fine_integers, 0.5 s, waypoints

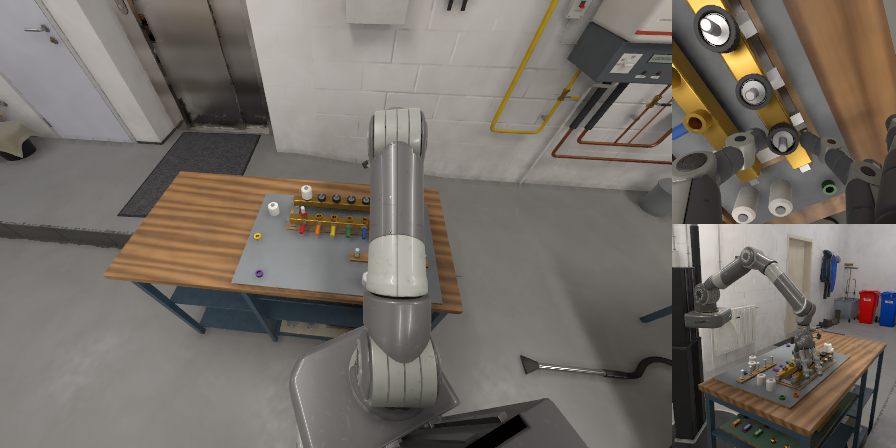R 635 -332 100, 1 0 -100, 51 -86 0, 36, tips 0 -32 176, 30 113 166, 0 28 177, -30 105 172. Base. Head -22 51. Camera 10 127 861, 59 -24 -77, -38 -92 0
63518,-33233,10002,30279,8315,106,3647,0,-3185,17561,3034,11313,16640,0,2792,17750,-3035,10465,17248,0,0,0,-3903,8857

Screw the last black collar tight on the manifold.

63482,-33077,10014,21022,23358,103,3539,0,-2923,17563,3034,12402,15738,0,2765,17755,-3034,12284,15871,17,-2,1,-3897,8857
